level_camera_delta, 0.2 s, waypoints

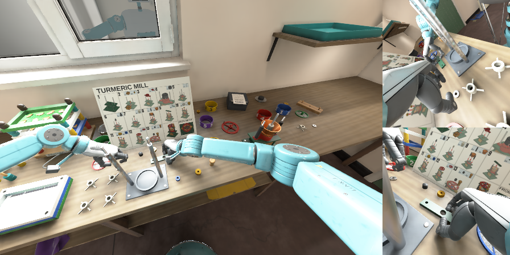R -120 528 325, -38 91 -15, -44 -3 90, 10, tips 18 29 106, 19 63 108, 6 44 69. L -312 486 270, 3 100 1, -97 3 -26, 19, tips 17 -23 106, 17 -70 107, 6 -44 74. Base. Head 0 45. Camera 524, 0 71 71, 100 0 0

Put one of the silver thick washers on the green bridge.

R500503500500500501490t499506498i501491496m500500498 L500500500500499500499t500500500i500500500m500500500 B500499500
